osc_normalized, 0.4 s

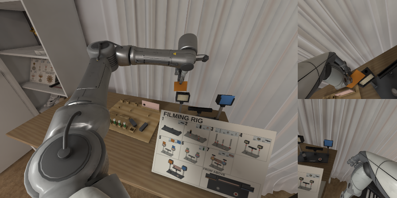R 649 -147 320, -10 28 -96, 98 21 -4, 104, tips 9 -10 133, 25 112 135, 7 113 135, -11 113 131. L 683 387 307, -2 4 -100, -81 -59 0, 0, tips 17 -43 134, 26 -58 135, 6 -56 135, -11 -46 60. Base. Head 46 33. Camera 123 70 586, 58 61 -55, 72 -69 0

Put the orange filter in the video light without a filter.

[-0.001, 0.001, 0.000, 0.000, 0.000, 0.000, -1.00, 0.000, 0.000, 0.000, 0.000, 0.000, 0.000, 0.000, 0.000, 0.000, 0.000, 0.000, 0.000, 0.109, -0.108, -0.119, 0.000, 0.000, 0.000, 1.00, 0.000, 0.000, 0.000, 0.000, 0.000, 0.000, 0.000, 0.000, 0.000, 0.000, 0.000, 0.000, 0.000, 0.000, 0.000, 0.000, 0.000]
